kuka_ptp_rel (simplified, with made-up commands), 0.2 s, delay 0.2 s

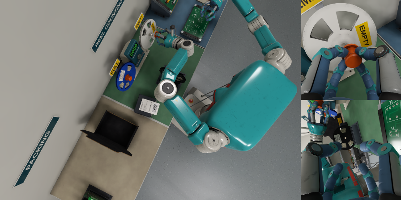R joints 36 47 -2 66 116 -98 159, 506 -333 163, 3 95 -32, -83 -15 -53, 46, tips 0 -30 123, 29 0 123, 0 30 123, -30 0 123. L joints 95 15 -88 78 -151 79 33, 622 -31 191, 90 6 -43, 22 -91 34, 19, tips 0 19 121, 14 0 121, 0 -14 122, -19 0 121. Torso joints 430. Base. Camera 292 412 1279, 10 -11 -99, -74 -67 0

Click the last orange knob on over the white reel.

R: GRIP(46.4)
L: PTP_REL {A1 -0.35, A2 -0.09, A3 -0.41, A4 -1.67, A5 -0.04, A6 -1.12, A7 -0.88}
L: GRIP(4.8)
